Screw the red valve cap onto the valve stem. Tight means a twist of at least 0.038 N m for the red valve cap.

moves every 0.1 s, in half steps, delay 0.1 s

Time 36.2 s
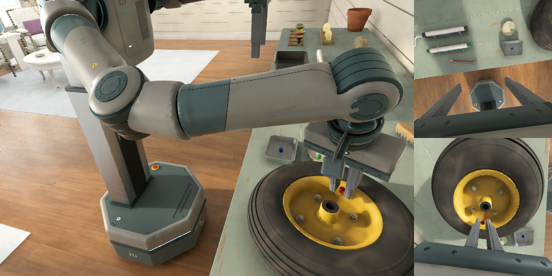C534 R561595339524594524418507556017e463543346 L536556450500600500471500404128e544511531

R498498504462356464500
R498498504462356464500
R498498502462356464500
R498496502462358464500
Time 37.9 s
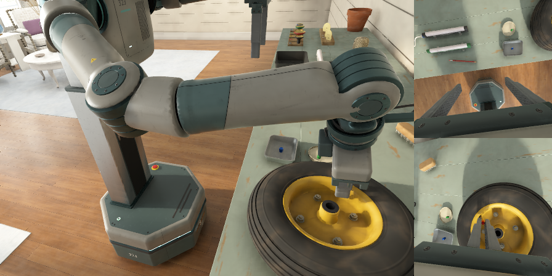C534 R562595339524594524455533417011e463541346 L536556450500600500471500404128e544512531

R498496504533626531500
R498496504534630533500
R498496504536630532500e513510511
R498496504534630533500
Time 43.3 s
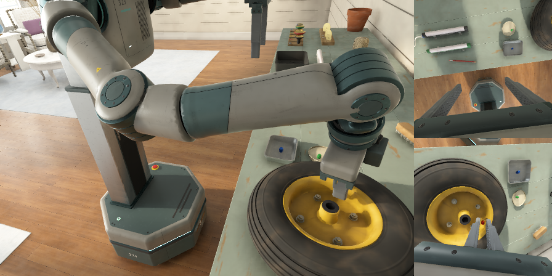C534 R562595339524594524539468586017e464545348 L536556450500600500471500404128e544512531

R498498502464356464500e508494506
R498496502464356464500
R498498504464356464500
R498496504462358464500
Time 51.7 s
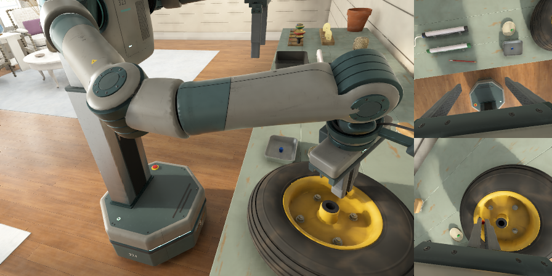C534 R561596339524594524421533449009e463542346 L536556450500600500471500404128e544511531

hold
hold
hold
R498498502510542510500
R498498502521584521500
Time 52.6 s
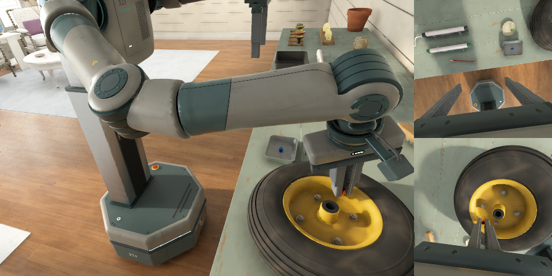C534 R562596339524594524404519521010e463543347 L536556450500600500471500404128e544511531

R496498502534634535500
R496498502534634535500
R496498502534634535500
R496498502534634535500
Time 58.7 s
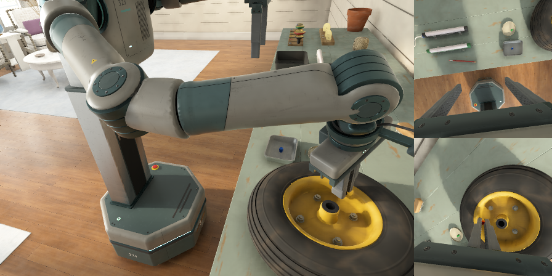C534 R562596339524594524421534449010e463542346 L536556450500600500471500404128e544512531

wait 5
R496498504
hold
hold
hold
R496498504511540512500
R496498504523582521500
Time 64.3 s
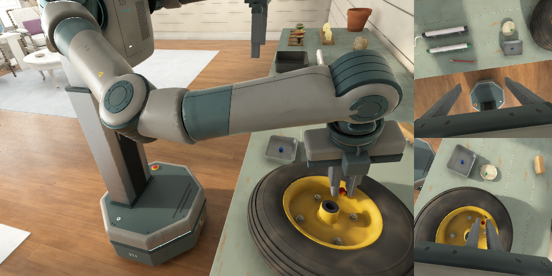C534 R562596339524594524597475503017e465547349 L536556450500600500471500404128e544512531

R498498504464358464500
R498496502464358464500
R498496502462358462500e506496502
R498496502462356462500
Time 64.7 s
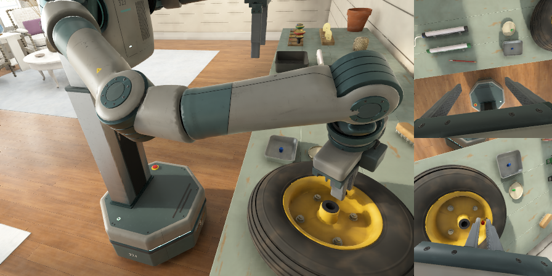C534 R562596339524594524557466575017e464546348 L536556450500600500471500404128e544512531

R496498502462356464500
R498498502462358464500
R498496502462358464500
R498496504464358464500
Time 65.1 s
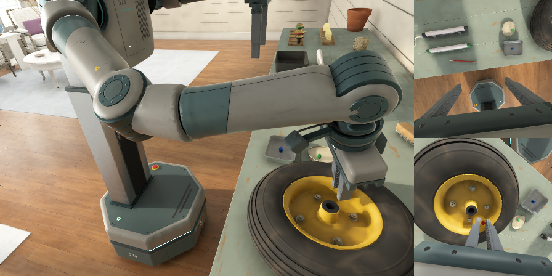C534 R562596339524594524478481596017e464545347 L536556450500600500471500404128e544511531

R498496504464358464500
R498498504462358464500
R498498504462358464500
R498496504462356464500
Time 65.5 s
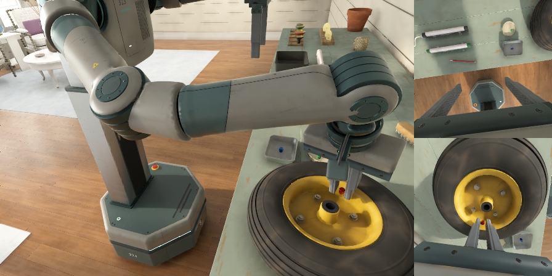C534 R562596340524594524414509551017e463544346 L536556450500600500471500404128e544511531

R498496502462356464500
R498496502464364466500
R498498502469380469500
R496498502477406477500
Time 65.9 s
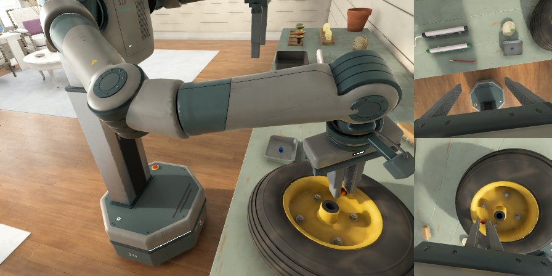C534 R562596340524594524408530474017e463542346 L536556450500600500471500404128e544511531

R498496502485440485500
R498496502492468492491
hold
hold
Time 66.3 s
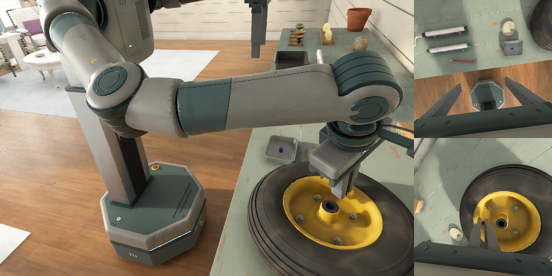C534 R562596339524594524421534449010e463542346 L536556450500600500471500404128e544511531

hold
hold
hold
R498498502510542510500e508512510
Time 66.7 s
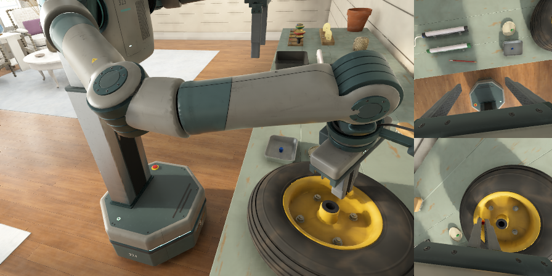C534 R562596339524594524421534449010e463542346 L536556450500600500471500404128e544511531

R498498502521584521500
R498498502529618531500
R498498502534630533500
R498498502534634533500
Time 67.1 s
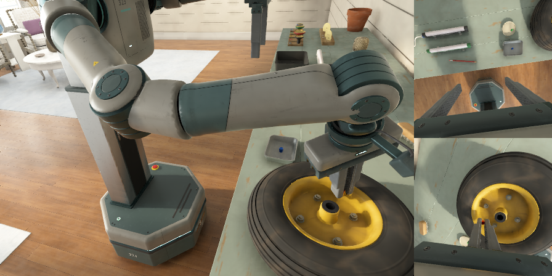C534 R562596339524594524403524502010e463543347 L536556450500600500471500404128e544511531

R498498502534634535500
R496498502536634534500
R496498502536634534500
R496498504536634534500
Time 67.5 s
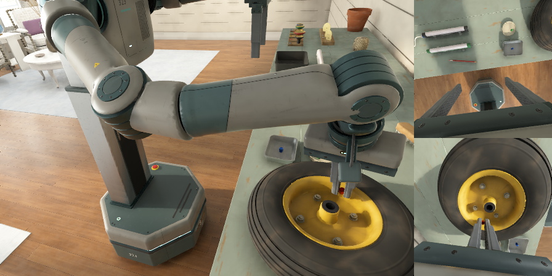C534 R562596339524594525430500571010e464544347 L536556450500600500471500404128e544511531

R496498504534634535500
R496498504534634535500
R496498504534634535500
R496498504534634535500
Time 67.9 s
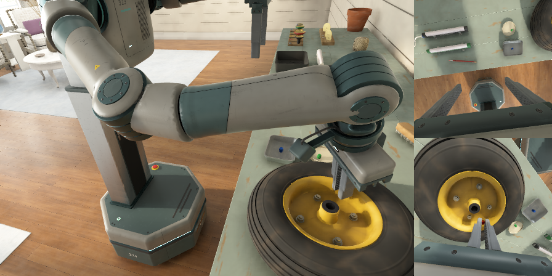C534 R562596339524594524500475597010e464545347 L536556450500600500471500404128e544511531

R496498504536634534500e513510511
R496496504536634534500
R496496504536634534500
R496496504534634535500
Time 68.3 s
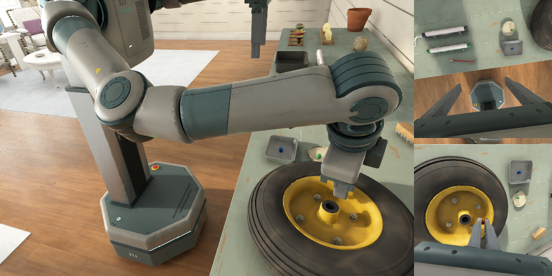C534 R562596339525594524570465563010e464546348 L536556450500600500471500404128e544512531

R496496504534634535500
R496496504536634534500
R496496504536634534500e517510515
R496496504536634534500
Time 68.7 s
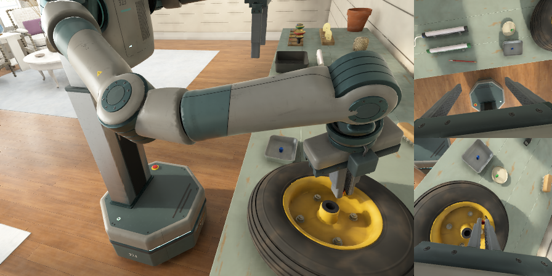C534 R562596339525594524597477490010e464548349 L536556450500600500471500404128e544511531

R496496504536634534500
R498496504536634534500
R498496504536634534500
R498496504536634534500
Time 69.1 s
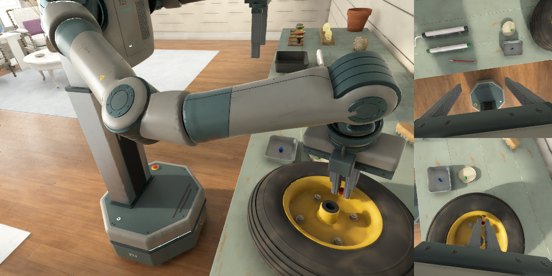C534 R562596339524594524564503424010e465550350 L536556450500600500471500404128e544511531

R498496504534626533500
R498496504523592523500
R498496502498496498500
hold
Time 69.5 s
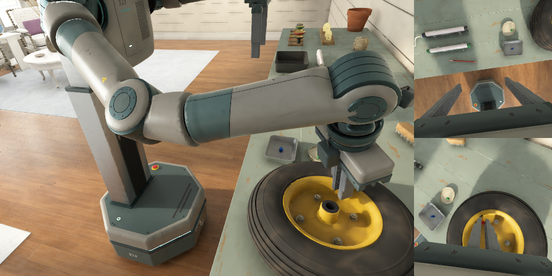C534 R562596339525594524519520404011e466551351 L536556450500600500471500404128e544511531

hold
hold
hold
R498498504504516504500
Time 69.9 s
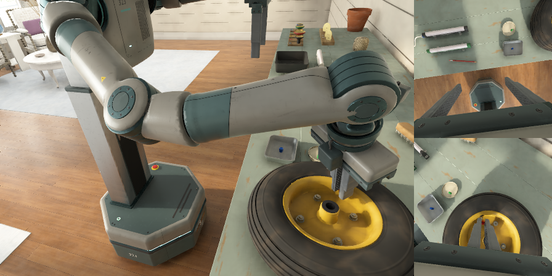C534 R562596339525594524534515407010e466550350 L536556450500600500471500404128e544511531

R498498504508530508500
R498498504508530508500
hold
hold
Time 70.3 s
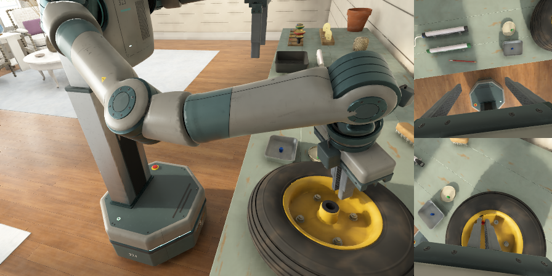C534 R562596339525594524520519404010e466550351 L536556450500600500471500404128e544511531

hold
hold
R498498502500500500514
hold
hold
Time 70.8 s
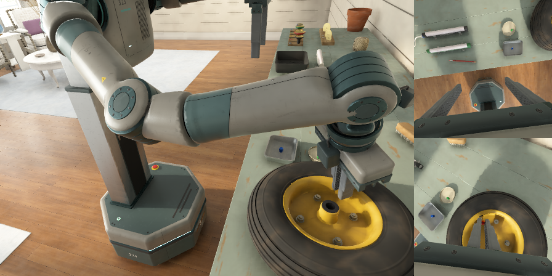C534 R562596339525594524519520404024e466550351 L536556450500600500471500404128e544511531

hold
R496492502500500500507
R492478498
R488458495500500500513
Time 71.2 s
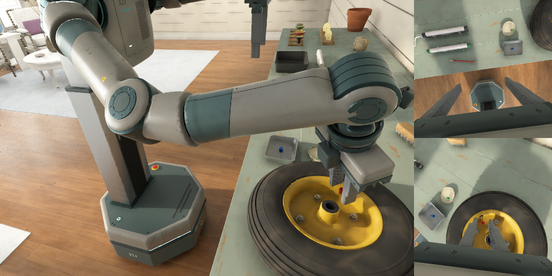C534 R562596339524594524519520404031e466550351 L536556450500600500471500404128e544511531

R483434489
R479414485500500500506
R479400483
R481396487
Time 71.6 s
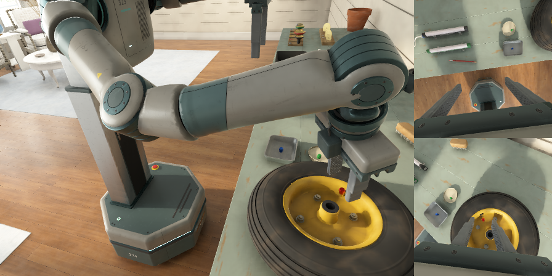C534 R559586337525594524519520404050e465545348 L536556450500600500471500404128e544511531

R488410493
R492432498
R494460502
R498478502
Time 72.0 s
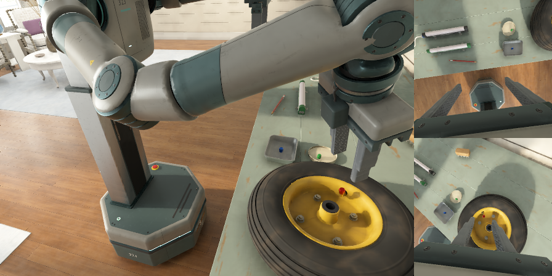C534 R557572335524594524519520404050e466538347 L536556450500600500471500404128e544511531

hold
hold
hold
hold
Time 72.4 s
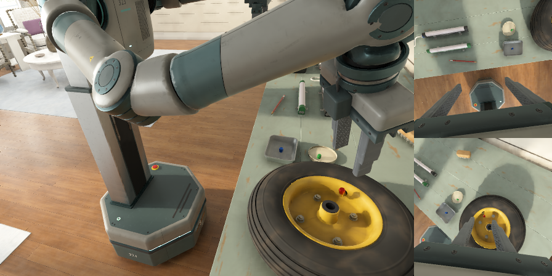C534 R558571335524594525519520404050e466537347 L536556450500600500471500404128e544511531

hold
hold
hold
hold
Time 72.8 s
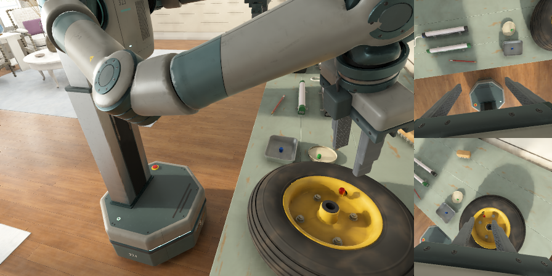C534 R558571335524594525519520404050e466537347 L536556450500600500471500404128e544511531

hold
hold
hold
hold
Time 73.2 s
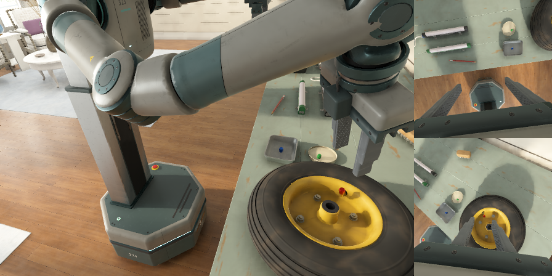C534 R558571335524594525519520404050e466537347 L536556450500600500471500404128e544511531

done
